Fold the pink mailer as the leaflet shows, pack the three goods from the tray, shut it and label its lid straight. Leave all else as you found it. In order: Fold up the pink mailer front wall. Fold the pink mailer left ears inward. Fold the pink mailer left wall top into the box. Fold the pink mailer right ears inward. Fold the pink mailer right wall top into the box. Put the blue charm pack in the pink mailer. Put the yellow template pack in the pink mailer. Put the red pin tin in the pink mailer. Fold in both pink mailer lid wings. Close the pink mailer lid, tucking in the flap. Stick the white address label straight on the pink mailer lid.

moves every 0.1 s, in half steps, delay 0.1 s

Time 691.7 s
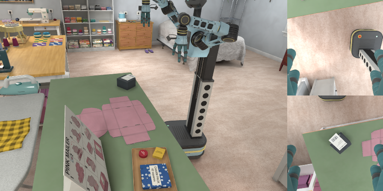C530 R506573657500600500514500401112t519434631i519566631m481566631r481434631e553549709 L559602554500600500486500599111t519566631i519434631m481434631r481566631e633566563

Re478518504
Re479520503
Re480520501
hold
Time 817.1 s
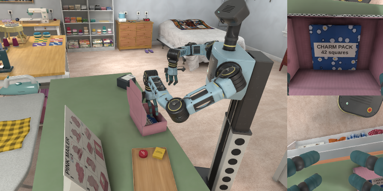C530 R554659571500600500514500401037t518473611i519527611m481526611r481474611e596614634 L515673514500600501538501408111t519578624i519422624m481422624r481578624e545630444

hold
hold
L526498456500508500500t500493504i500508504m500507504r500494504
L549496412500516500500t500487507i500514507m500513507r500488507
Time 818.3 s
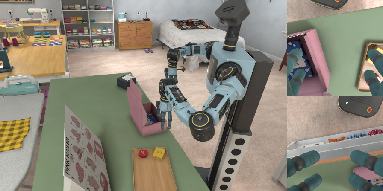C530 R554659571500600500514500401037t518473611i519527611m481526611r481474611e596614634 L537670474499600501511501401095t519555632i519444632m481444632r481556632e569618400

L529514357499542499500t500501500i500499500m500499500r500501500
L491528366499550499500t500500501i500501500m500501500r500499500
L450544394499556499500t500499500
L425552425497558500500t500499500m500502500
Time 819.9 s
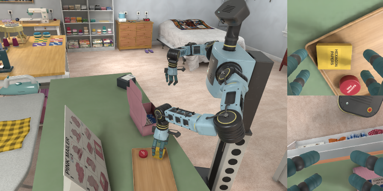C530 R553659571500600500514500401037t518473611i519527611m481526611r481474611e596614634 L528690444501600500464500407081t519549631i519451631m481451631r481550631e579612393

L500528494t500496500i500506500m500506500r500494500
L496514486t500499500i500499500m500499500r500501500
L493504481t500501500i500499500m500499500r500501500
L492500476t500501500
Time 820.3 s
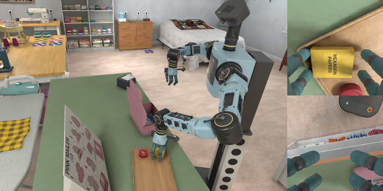C530 R554659571500600500514500401037t518473611i519527611m481526611r481474611e596614634 L528695443500600500464500407074t519546631i519455631m481455631r481545631e579613393

L491500474
L493500475m500501500
L496506483
L500510492
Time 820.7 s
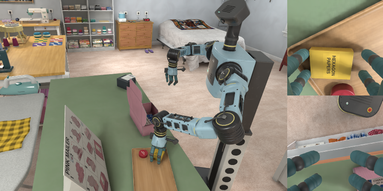C530 R554659571500600500514500401037t518473611i519527611m481526611r481474611e596614634 L526695440500600500464500407076t519546631i519454631m481452631r481546631e580612393

L500510497
hold
L501502501
hold
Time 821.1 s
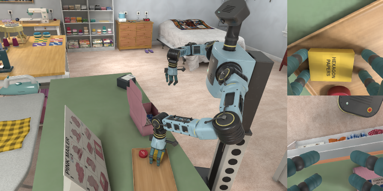C530 R554659571500600500514500401037t518473611i519527611m481526611r481474611e596614634 L526696438500600500464500407076t519546631i519454631m481453631r481546631e580613393

hold
hold
hold
L503500503
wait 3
Lt500495500i500505500m500505500r500495500
hold
Lm500505500
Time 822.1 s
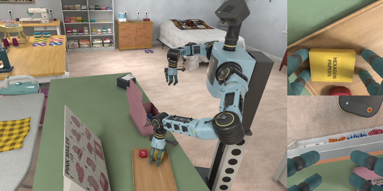C530 R554659571500600500514500401037t518473611i519527611m481526611r481474611e596614634 L526697439500600500464500407075t519546631i519454631m481454631r481547631e580613393

Lt500495500i500505500m500505500r500495500
Lt500495500i500505500m500505500r500495500
Lt500495500i500505500m500505500r500495500
Lt500495500i500505500m500505500r500495500
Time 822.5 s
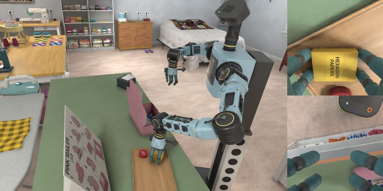C530 R554659571500600500514500401037t518473611i519527611m481526611r481474611e596614634 L526697439500600500464500407065t519540631i519459631m481459631r481541631e580613393

Lt500501500i500500499m500501500r500495500
Lt500498500i500504500m500504500r500496500
Lt500494499i500510499m500510499r500490499
Lt500489498i500516498m500516498r500485498
Lt500489499i500516498m500516498r500484498
Lm500516498
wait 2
L503476500
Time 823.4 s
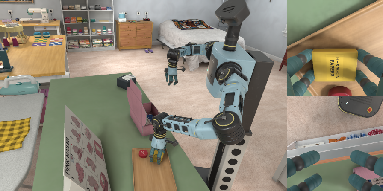C530 R554659571500600500514500401037t518473611i519527611m481526611r481474611e596614634 L526697439500600500464500407059t519537631i519462631m481462631r481538631e580613393

L507448501500498500500
L523412504500492500500
L543390512500484500500
L567390533500472500500
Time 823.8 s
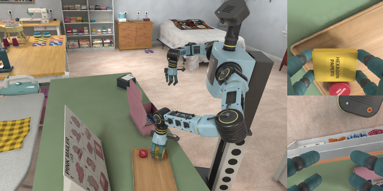C530 R553659571500600500514500401037t518473611i519527611m481526611r481474611e596614634 L527688439500600500467500406059t519537631i519462631m481462631r481538631e581609391

L585404558500464500500
L588426587501456499500
L576446611501454499500
L540464630501454499500e427580539
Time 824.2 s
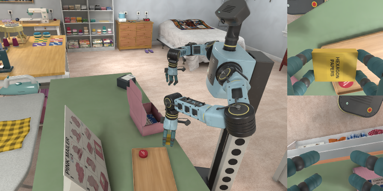C530 R554659571500600500514500401037t518473611i519527611m481526611r481474611e596614634 L540673449499600500486500401059t519537631i519462631m481462631r481538631e585601389

L504480640500458497500
L470490642500464500500
L450498643500468500500
L440500642500470500500
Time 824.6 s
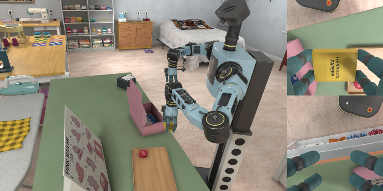C530 R553659571500600500514500401037t518473611i519527611m481526611r481474611e596614634 L539670473500600500511500401059t519537631i519462631m481462631r481538631e567620403

L436502641501472501500
L433506638501474501500
L428508634501476501500
L422512632501480501500
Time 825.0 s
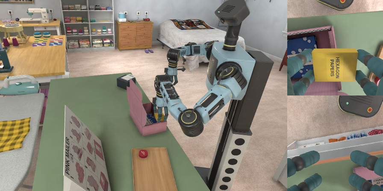C530 R554659571500600500514500401037t518473611i519527611m481526611r481474611e596614634 L527671496501600500526499404059t519537631i519462631m481462631r481538631e552630425

L419514629500482503500
L418518628500484503500
L420518619502484504500
L442512585
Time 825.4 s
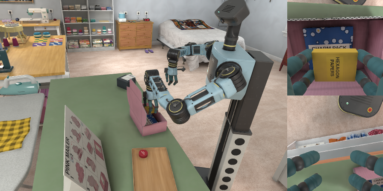C530 R554659571500600500514500401037t518473611i519527611m481526611r481474611e596614634 L516673514502600499535498406059t519537631i519462631m481462631r481538631e546630443

hold
hold
hold
hold
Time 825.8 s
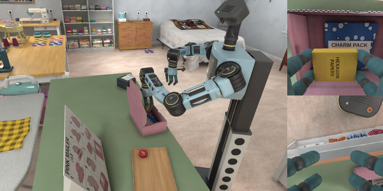C530 R554659571500600500514500401037t518473611i519527611m481526611r481474611e596614634 L510674523500600500538500408059t519537631i519462631m481462631r481538631e543629454

hold
L501534501
L502566504500502500500
L503588503
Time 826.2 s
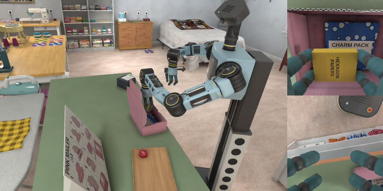C530 R554659571500600500514500401037t518473611i519527611m481526611r481474611e596614634 L510677523500600500538500408059t519537631i519462631m481462631r481538631e544629454

L501590499
L503576497
L503556497
L501532499
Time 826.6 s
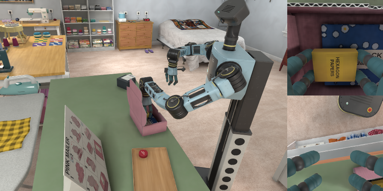C530 R554659571500600500514500401037t518473611i519527611m481526611r481474611e596614634 L510691523500600500537499407059t519537631i519462631m481462631r481538631e546633456

L501514499
hold
hold
hold
hold
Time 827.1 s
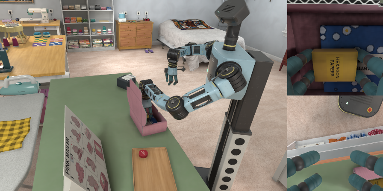C530 R554659571500600500514500401037t518473611i519527611m481526611r481474611e596614634 L510694523500600500537500407059t519537631i519462631m481462631r481538631e547634457

hold
hold
L501498496
hold
hold
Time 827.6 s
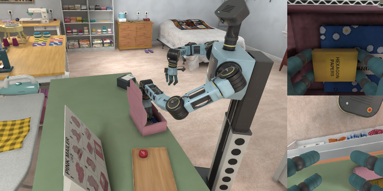C530 R554659571500600500514500401037t518473611i519527611m481526611r481474611e596614634 L510694523500600500537500407059t519537631i519462631m481462631r481538631e547634456

hold
Lt500493499i500512499m500512499r500489499
Lt500498500i500504500m500504500r500496500
Lt500501500i500499500m500499500r500501500
Lt500503500i500497500m500497500r500503500
Lt500505500i500495500m500495500r500505500
Lt500506500i500494500m500494500r500506500
Li500497500m500496500r500504500
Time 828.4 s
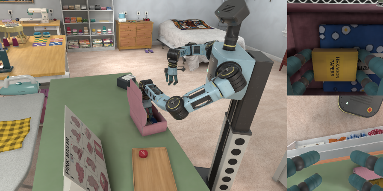C530 R554659571500600500514500401037t518473611i519527611m481526611r481474611e596614634 L510694523500600500537500407065t519541631i519459631m481459631r481541631e547634456

Lt500502500m500498500r500502500
L503496497
L503484497
L503466497
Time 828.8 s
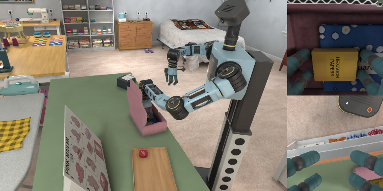C530 R554659571500600500514500401037t518473611i519527611m481526611r481474611e596614634 L510693523500600500537500407073t519545631i519456631m481456631r481544631e547634456

L506440500e485478492
L511416502
L516398503
L519394503
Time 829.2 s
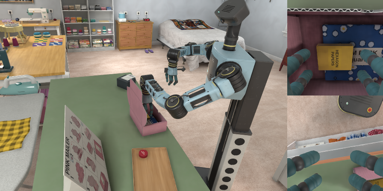C530 R554659571500600500514500401037t518473611i519527611m481526611r481474611e596614634 L510684523500600500537500407073t519545631i519456631m481456631r481544631e545632455

L514420502
hold
hold
hold
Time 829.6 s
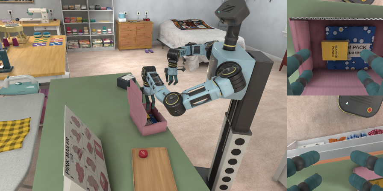C530 R554659571500600500514500401037t518473611i519527611m481526611r481474611e596614634 L512672524500600500537500407073t519545631i519456631m481456631r481544631e543628455

hold
hold
L524496455500492500500t500494500i500505500m500505500r500495500
L546496412500484500500
L564494377500478500500t500494500i500505500m500505500r500495500e524504368
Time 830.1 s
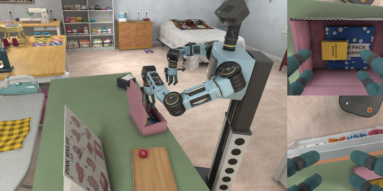C530 R554659571500600500514500401037t518473611i519527611m481526611r481474611e596614634 L513671523500600500538500408071t519543631i519456631m481456631r481544631e543628453

L570494362501476499500t500498500i500504500m500504500r500496500e535494356
L573496359500476497500t500494500i500510500m500509500r500491500e546488356
L574496360500476497500t500497500i500503500m500503500r500497500
L573496361499476499500t500501500i500499500m500499500r500501500
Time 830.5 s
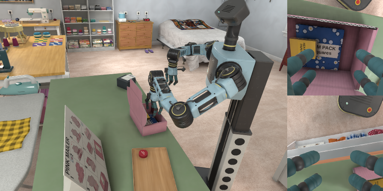C530 R554659571500600500514500401037t518473611i519527611m481526611r481474611e596614634 L524671500499600501551501414055t519536631i519465631m481464631r481536631e551629426

L573494361499476499500i500497500m500497500r500503500
L574494360499474499500t500502500m500498500
L570496359499474499500
L556500357497470497500
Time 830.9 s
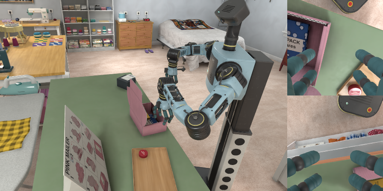C530 R554659571500600500514499401037t518473611i519527611m481526611r481474611e596614634 L534670481499600501561502421058t519538631i519463631m481463631r481537631e562625409

L530504358497466497500
L484514371497462497500
L437522390499460499500
L397530414499460499500
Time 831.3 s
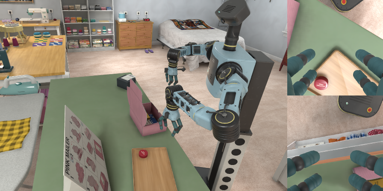C530 R554659571500600500514500401037t518473611i519527611m481526611r481474611e596614634 L540671458500600500574501433058t519538631i519463631m481462631r481538631e579609392

L373532438500460500500
L362534462500462500500
L366534485499466501500
L402524498499476501500
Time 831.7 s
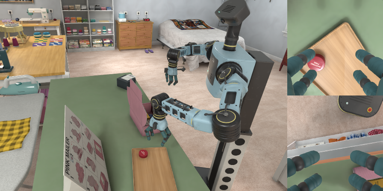C530 R553659571500600500514500401037t518473611i519527611m481526611r481474611e596614634 L519677446501600501588499453058t519538631i519463631m481462631r481538631e574615396

hold
L480504504
hold
hold
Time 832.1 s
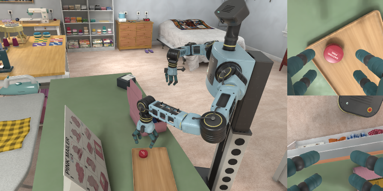C530 R553659571500600500514500401037t518473611i519527611m481526611r481474611e596614634 L509679446501600500592499460058t519538631i519463631m481462631r481538631e570618400

hold
L497526492t500495500i500505500m500505500r500495500
L495552485
L496568480t500495500m500505500r500495500
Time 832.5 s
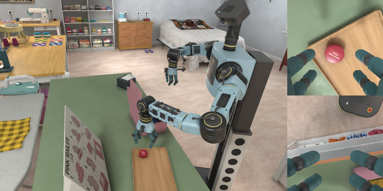C530 R554659571500600500514500401037t518473611i519527611m481526611r481474611e596614634 L509680446501600500592500461057t519537631i519463631m481463631r481537631e570618400

L496566483t500497500i500506500m500506500r500494500
L498554490t500500501i500501500m500501500r500499500
L500544494t500500501
L501536499t500500501i500499500m500499500r500501500
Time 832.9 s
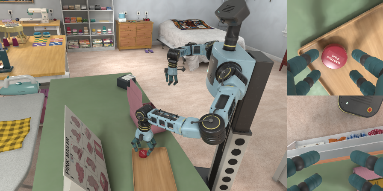C530 R554659571500600500514500401037t518473611i519527611m481526611r481474611e596614634 L508692443501600500592499460047t519532631i519469631m481469631r481531631e570622401

L503532500t500499500
L503522500
Lt500500499
hold
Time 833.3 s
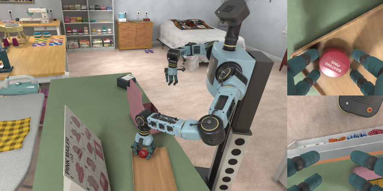C530 R554659571500600500514500401037t518473611i519527611m481526611r481474611e596614634 L508696443501600500592499460047t519532632i519468631m481468631r481532631e570624402

hold
hold
Lt500495500i500505500m500505500r500495500
hold
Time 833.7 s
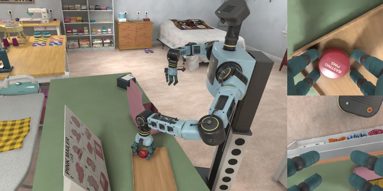C530 R554659571500600500514500401037t518473611i519527611m481526611r481474611e596614634 L508696443500600500592500460047t519532631i519468631m481468631r481532631e570624402

Lt500495500i500505500r500495500
Lt500495500i500505500m500505500r500495500
Lt500495500i500505500m500505500r500495500
Lt500495500i500505500m500505500r500495500
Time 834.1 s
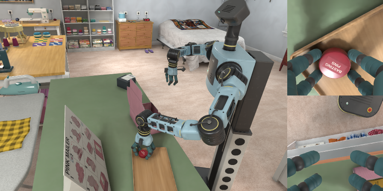C530 R554659571500600500514500401037t518473611i519527611m481526611r481474611e596614634 L507696443500600500592500460036t519525631i519473631m481472631r481527631e570624402

Lt500495500i500505500m500505500r500495500
Lt500501500i500501500m500505500r500495500
Lt500501500m500500499r500495500
Lm500499500r500495500
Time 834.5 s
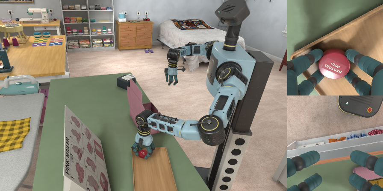C530 R554659571500600500514500401037t518473611i519527611m481526611r481474611e596614634 L507696443500600500592500460033t519523631i519474631m481475631r481522631e570624402

Lt500495499i500506499m500506499r500495499
Lt500491498i500513497m500512497r500490497
Lt500489497i500517495m500517495r500485495
Lr500485495
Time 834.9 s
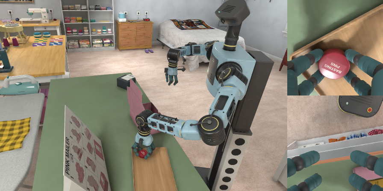C530 R554659571500600500514500401037t518473611i519527611m481526611r481474611e596614634 L508696443500600500592500460029t519521631i519475631m481476631r481521631e570624402

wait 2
L506476500
L511448499
L535416499500506500500
L567398501500514500500
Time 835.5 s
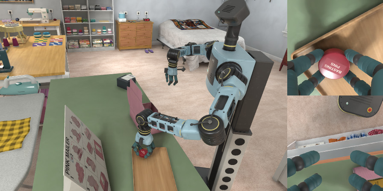C530 R553659571500600500514500401037t518473611i519527611m481526611r481474611e596614634 L508692443500600500592500460028t519521631i519476631m481477631r481520631e571621400

L597400512500522500500
L620412524500528500500
L633430541500534500500
L636446558500538497500
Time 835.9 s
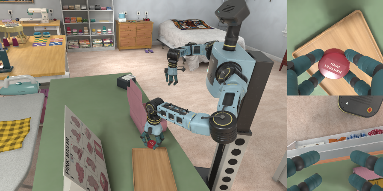C530 R554659571500600500514500401037t518473611i519527611m481526611r481474611e596614634 L520678444499600500588501452028t519521631i519476631m481477631r481520631e578612394

L619460583500542497500
L591470608500544497500
L543482629500542497500e427590555
L496490639501538499500
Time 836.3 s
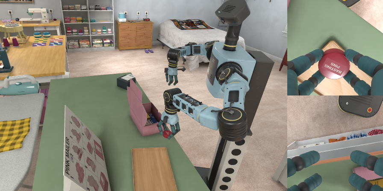C530 R554659571500600500514500401037t518473611i519527611m481526611r481474611e596614634 L539671456499600500575500434028t519521631i519476631m481477631r481520631e580608392

L461496645501536499500
R501500501 L443500645501534499500
L434504642500534500500
L428508637501534501500
